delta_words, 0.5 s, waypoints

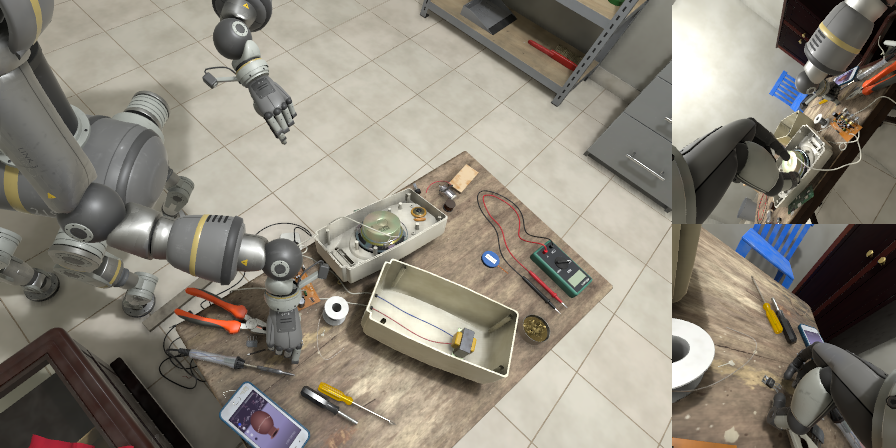R 16 845 238, 0 100 0, 16 0 -99, 11, tips 14 23 90, 14 56 91, 5 36 62, -8 34 55, -18 33 50. L -32 659 604, 39 89 -22, -43 39 82, 8, tips 13 -24 105, 13 -54 105, 5 -36 63, -8 -34 55, -18 -33 50. Camera 853, 11 85 52, 99 -12 0

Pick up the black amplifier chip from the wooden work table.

R right 0 close 1t500500500i500500500m500500499r500500499l500500500 L left 8 down 29 cw 10 tipright 5 close 1t501500500i500500500m500500500r500500500l500500501
